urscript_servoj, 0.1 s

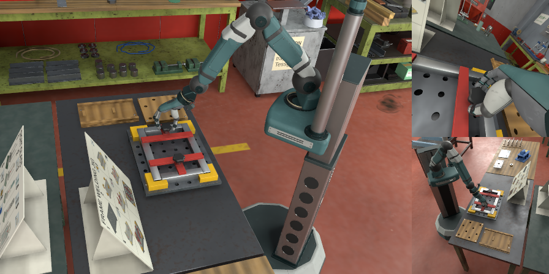R joints -31 37 116 -12 16, 520 301 102, -5 16 -99, 95 31 0, 42, tips 13 17 124, 25 72 126, 7 76 125. Torso joints 696. Base. Camera -226 1548 1196, 32 -72 -61, -87 -48 10
servoj([-0.5353, 0.6534, 2.0274, -0.2055, 0.2804])
rq_move(143)
set_thumb([0.013, 0.017, 0.124])
set_index([0.025, 0.072, 0.126])
set_middle([0.007, 0.076, 0.125])
set_torso([0.696])
set_base([0.000, 0.000, 0.0000])

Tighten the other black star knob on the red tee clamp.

servoj([-0.5262, 0.6523, 2.0292, -0.2058, 0.2842])
rq_move(117)
set_thumb([0.014, 0.010, 0.124])
set_index([0.025, 0.081, 0.125])
set_middle([0.007, 0.084, 0.125])
set_base([0.000, 0.000, -0.0007])
